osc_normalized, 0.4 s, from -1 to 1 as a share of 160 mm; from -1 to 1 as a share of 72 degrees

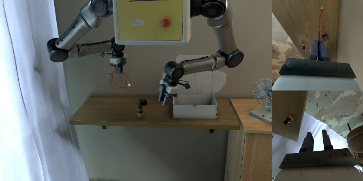R 94 -25 178, 7 29 -96, -71 -65 -25, 28. L 323 293 261, 25 9 -96, 93 -28 22, 6. Base. Camera -1121 -244 683, 90 27 -34, 27 -96 -4

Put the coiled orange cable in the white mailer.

[0.000, 0.000, 0.000, 0.000, 0.000, 0.000, 0.40, 0.000, 0.000, 0.000, 0.000, 0.000, 0.000, 0.90, 0.072, -0.564, 0.069]
